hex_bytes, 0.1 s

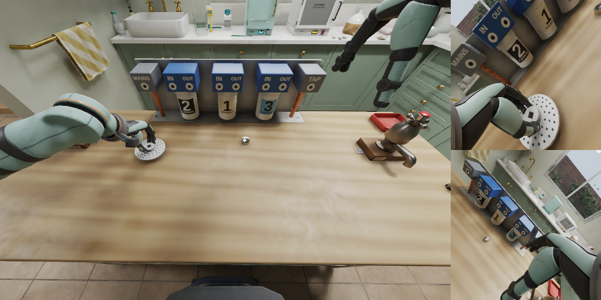R 183 96 207, 0 100 0, 0 0 100, 81, tips 13 -10 103, 18 89 104, 3 90 105. L -240 352 315, 0 100 0, -13 0 -99, 26, tips 12 -18 104, 18 -57 105, 4 -56 105. Camera 1222, 0 77 64, 100 0 0

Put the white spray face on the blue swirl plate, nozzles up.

80080080080080080000080080080080080080080080080078F7F37617FE7E5742DE0800800800800800800800800800
